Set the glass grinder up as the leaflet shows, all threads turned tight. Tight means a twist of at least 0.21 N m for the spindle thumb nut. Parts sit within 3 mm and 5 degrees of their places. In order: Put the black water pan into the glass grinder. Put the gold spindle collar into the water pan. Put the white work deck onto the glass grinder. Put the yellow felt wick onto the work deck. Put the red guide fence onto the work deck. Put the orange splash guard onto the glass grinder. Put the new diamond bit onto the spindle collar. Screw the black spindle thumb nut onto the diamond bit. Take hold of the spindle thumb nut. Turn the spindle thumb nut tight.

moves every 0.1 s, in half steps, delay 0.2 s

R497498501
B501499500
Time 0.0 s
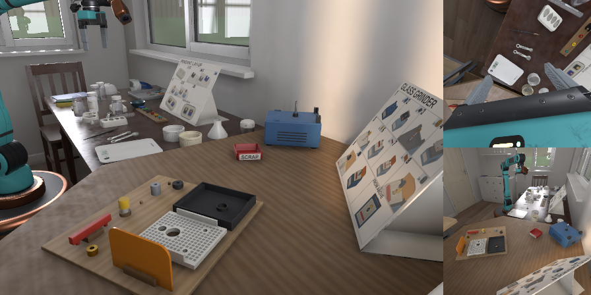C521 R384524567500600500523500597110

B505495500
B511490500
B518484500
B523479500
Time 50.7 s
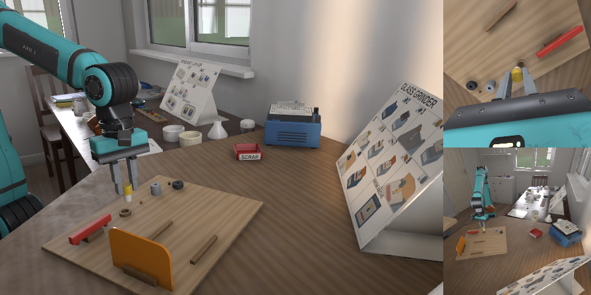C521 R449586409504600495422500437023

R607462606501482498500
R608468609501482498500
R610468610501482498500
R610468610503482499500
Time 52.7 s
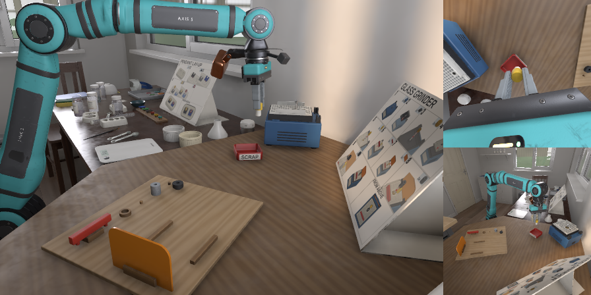C521 R531560489506600497457500410023

R607468606501482498500
R608470605501482498500
R606474604501482498500
R603478600501484498500
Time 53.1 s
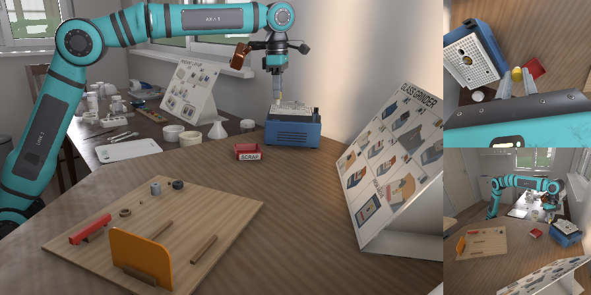C521 R548556505506600497465500406023

R598490596500484500500
R591504587500486500500
R572530570500488500500
R551550550
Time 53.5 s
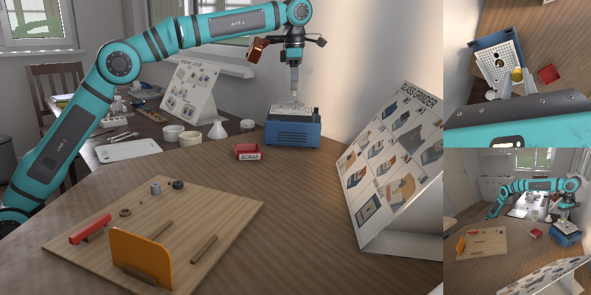C521 R564552521507600498473500404023

R528556527501494498500
R511552511
R503536503
hold
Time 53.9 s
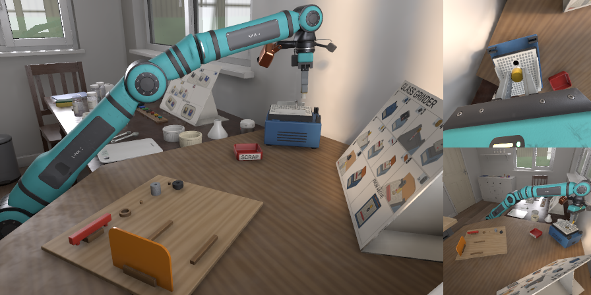C521 R574558530506600498478499402023

hold
hold
hold
hold
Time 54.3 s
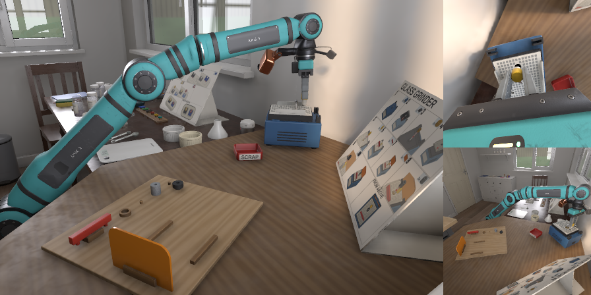C521 R574563531507600498479500402023

hold
hold
R495496496
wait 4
R496506498
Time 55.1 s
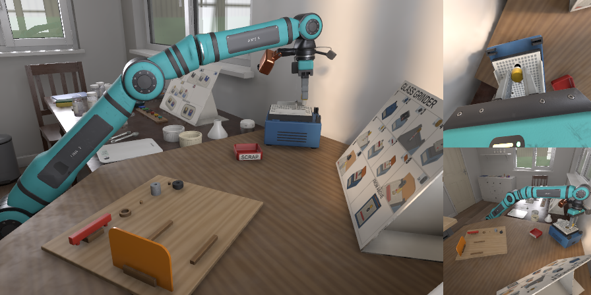C521 R574563530507600498479500402023

R496516498
R496522498
R496520498
R496518498
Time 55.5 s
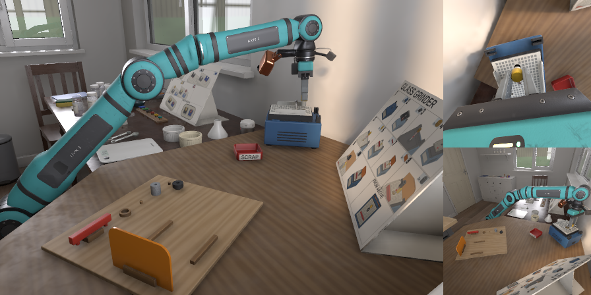C521 R574565530507600498479500402023

R496514498
R498518499
R498522499
R498522499
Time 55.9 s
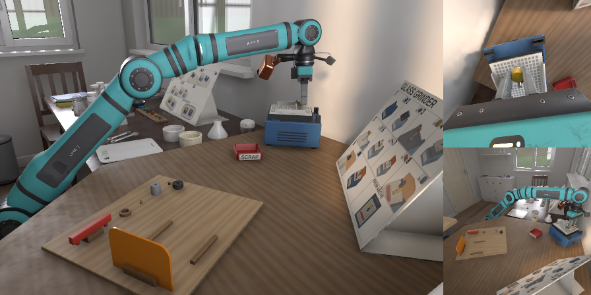C521 R574568530507600498479500402023

R496520498
R496512498
hold
hold
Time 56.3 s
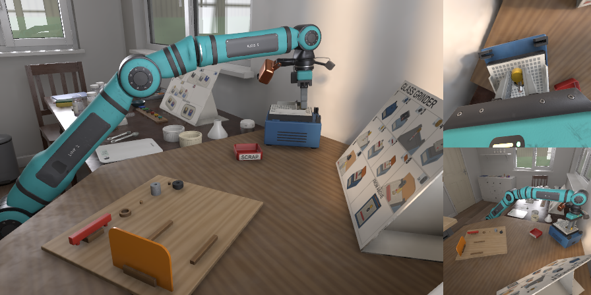C521 R574572530507600498479500402023

hold
hold
R499496497500500500512
hold
hold
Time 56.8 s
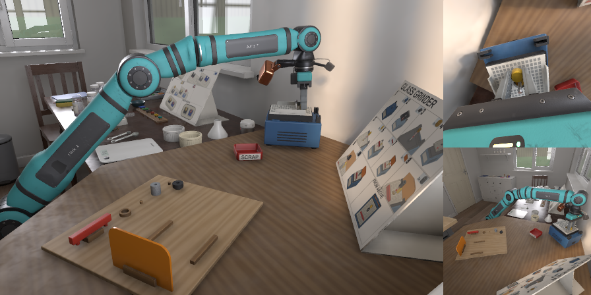C521 R574573530507600498479500402023

hold
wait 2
R496482498
R496464498
R494438498500502500500
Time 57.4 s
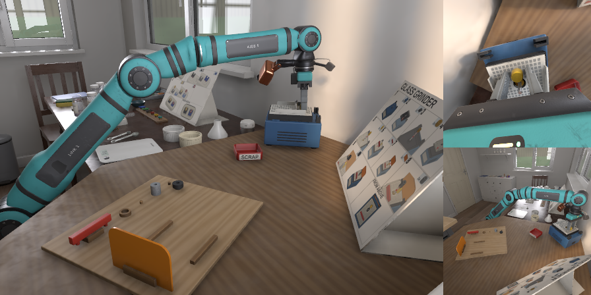C521 R574572530507600498479500402035

R489420491500504500500
R463418465502514501500
R436430436502524501500
R409454407502534501500
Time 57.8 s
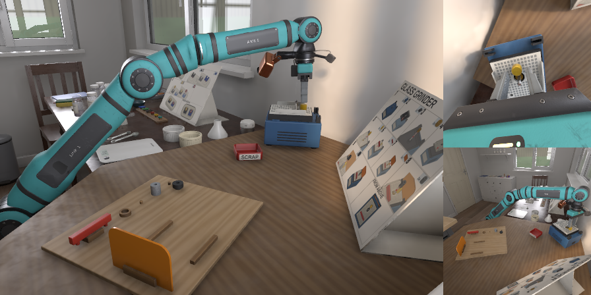C521 R573564530507600498478500402035

R394478392500538500500
R390500386499540502500
R386512384499542502500
R386516384501542503500
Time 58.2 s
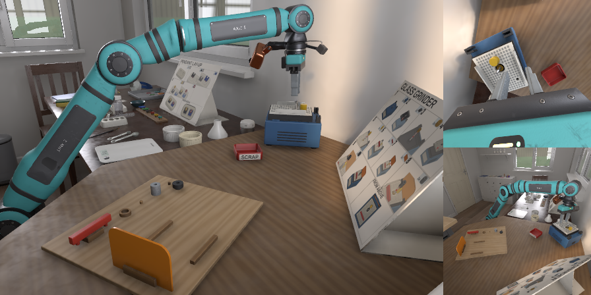C521 R561558517506600498462500407035

R384516383502542501500
R384516383502542501500
R384516383501542503497
R384516383501544503500
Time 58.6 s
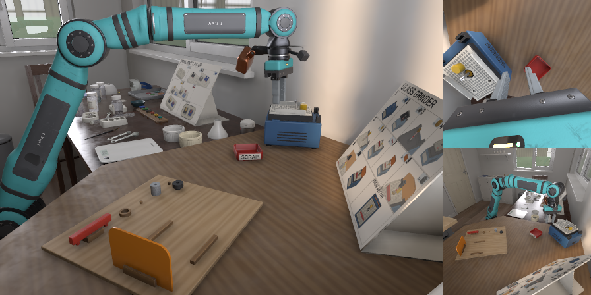C521 R544560500505600497443500418035

R386516384501544503500
R386516384501544503500
R386516384500542500500
R386516386500542500500
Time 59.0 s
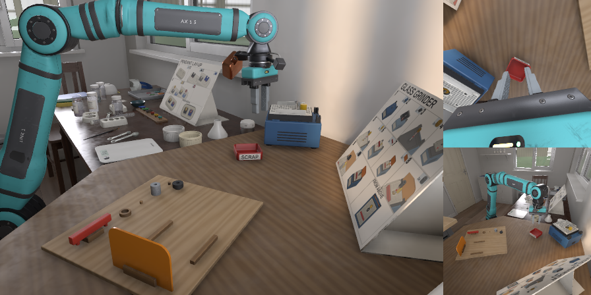C521 R527563482503600497426500433032

R386516386500542500500
R386516384501542503500
R386518384501542503500
R386518384501542503500
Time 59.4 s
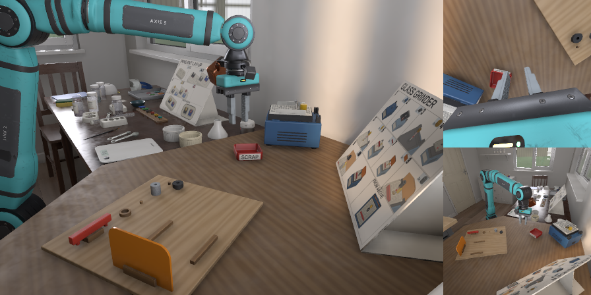C521 R510566465503600497413501451032

R386518386502544501500
R386516386500544500500
R386516386500544500500
R387516387500542500500
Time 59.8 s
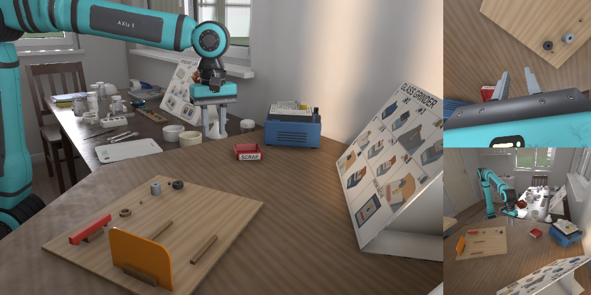C521 R494569447501600498404500472032

R387518387500542500500
R387518387502542501500
R388518385501542503497
R388518385499542502500
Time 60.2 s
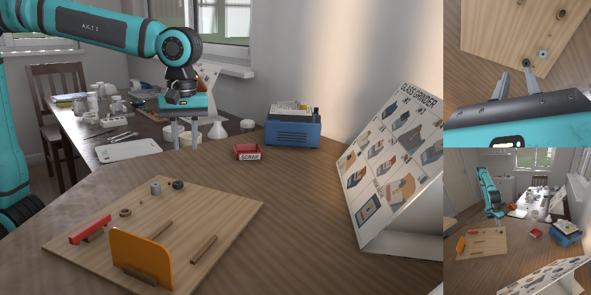C521 R477572430501600498400501494032

R388518385499542502500
R387518387500542500500
R388518389500542500500
R392522391500540500500
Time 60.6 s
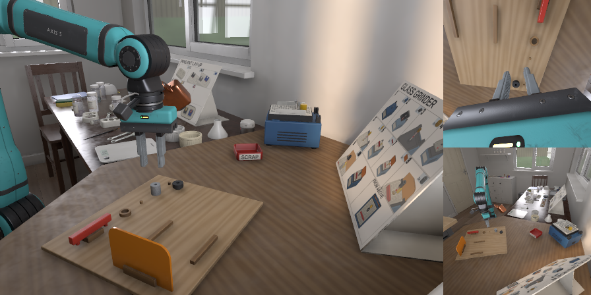C521 R460576413500600499401500516029

R398528398500538500500
R407538406500536500500
R419548420499530502500
R443552441497522501500
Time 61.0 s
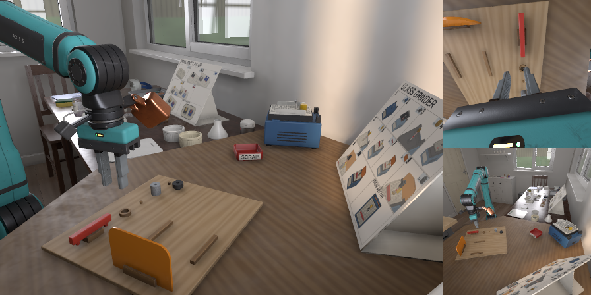C521 R444579396500600500407500537029

R462550462497514501500
R482534481
hold
hold
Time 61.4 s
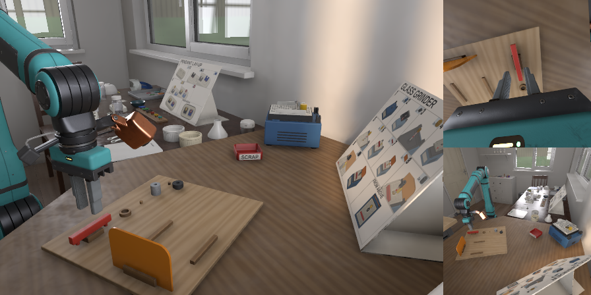C521 R435587387500600500412500548029

R498500499500500500500
hold
hold
R499506502
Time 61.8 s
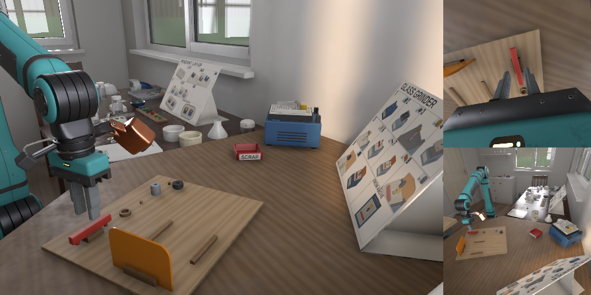C521 R434589386500600500412500548029

R499516502
R499530502
R497540501
R497542501
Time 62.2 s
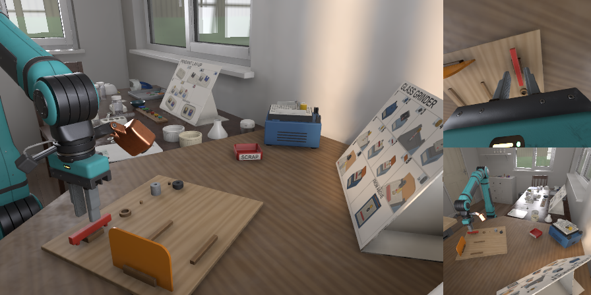C521 R435590386500600500412500548029

R497536501
hold
R499512502
hold
